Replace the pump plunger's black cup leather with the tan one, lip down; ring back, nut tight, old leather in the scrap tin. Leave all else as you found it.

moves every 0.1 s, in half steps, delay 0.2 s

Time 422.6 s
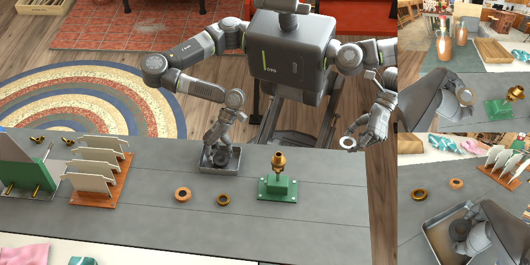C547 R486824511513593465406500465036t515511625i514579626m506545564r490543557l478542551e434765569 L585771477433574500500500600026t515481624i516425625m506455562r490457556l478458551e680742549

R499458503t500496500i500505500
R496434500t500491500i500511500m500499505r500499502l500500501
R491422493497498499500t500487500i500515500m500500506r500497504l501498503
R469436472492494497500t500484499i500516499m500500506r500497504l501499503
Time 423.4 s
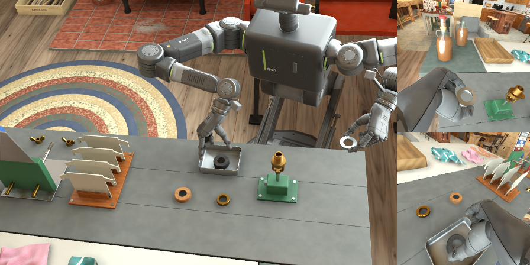C547 R477807502518589459408501461068t515490624i515602625m506543573r490540564l479539558e429759579 L585771477433574499500500600026t515481624i516425625m506455562r490457556l478458551e680742549

R420514429478488490500m500500501
R424530432478488490500e488530533
R427542435479490491500
R440546450482492493500
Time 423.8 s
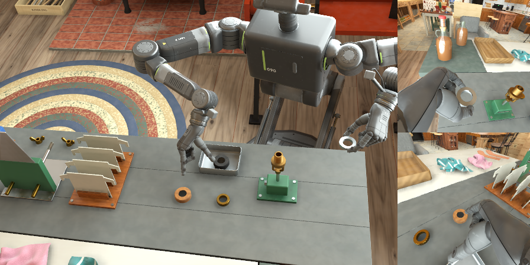C547 R462810488528581449411501453067t515490624i515601625m506543574r490540566l478539559e425764588 L585771477433574500500500600026t515481624i516425625m506455562r490457556l478458551e680742549

R456538462484494494500
R474524480
R491510493496498500500
hold
